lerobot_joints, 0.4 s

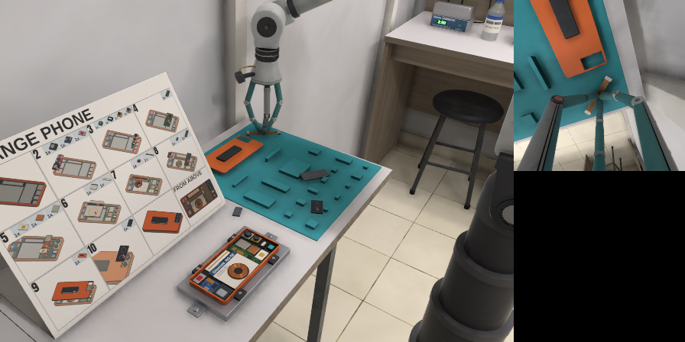R joints 82 39 -111 64 -84 63 -103, 615 -262 15, 1 0 -100, 61 -79 0, 1, tips 0 -8 200, 6 4 200, -5 4 199. Torso joints 435. Base. Camera 50 680 626, 43 -70 -56, -84 -54 3
{"j1.pos": 82.1, "j2.pos": 39.2, "j3.pos": -111.3, "j4.pos": 63.9, "j5.pos": -84.4, "j6.pos": 62.9, "j7.pos": -103.2, "grip.pos": 1, "thumb_x.pos": 0.0, "thumb_y.pos": -8.0, "thumb_z.pos": 200.0, "index_x.pos": 5.7, "index_y.pos": 3.7, "index_z.pos": 199.6, "middle_x.pos": -5.2, "middle_y.pos": 3.7, "middle_z.pos": 199.5, "t1.pos": 434.8, "forward.pos": 0.0, "left.pos": 0.0, "turn_left.pos": 0.0}

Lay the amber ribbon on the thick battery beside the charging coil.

{"j1.pos": 82.8, "j2.pos": 39.6, "j3.pos": -111.2, "j4.pos": 64.7, "j5.pos": -84.4, "j6.pos": 63.6, "j7.pos": -102.9, "grip.pos": 0, "thumb_x.pos": 0.0, "thumb_y.pos": -3.8, "thumb_z.pos": 198.7, "index_x.pos": 2.3, "index_y.pos": 1.2, "index_z.pos": 198.1, "middle_x.pos": -1.8, "middle_y.pos": 1.1, "middle_z.pos": 197.9, "t1.pos": 434.8, "forward.pos": 0.0, "left.pos": 0.1, "turn_left.pos": 0.0}
